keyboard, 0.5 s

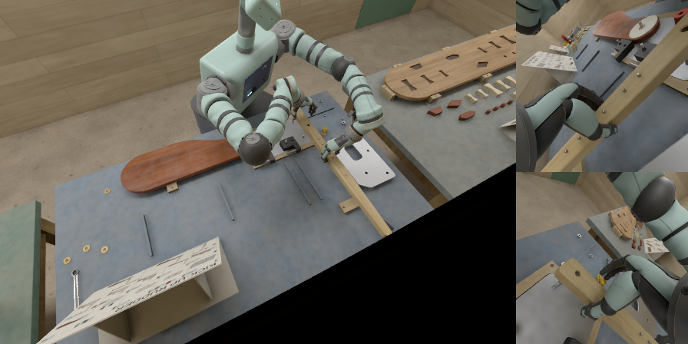R 167 736 723, 0 100 0, 91 0 42, 63, tips 13 2 104, 17 77 105, 3 77 105. L 255 758 525, 0 100 0, 91 1 40, 30, tips 13 -17 104, 17 -60 105, 3 -60 105. Base. Camera 845, -2 85 52, 100 3 0

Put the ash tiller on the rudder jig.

R> f13 L> x15
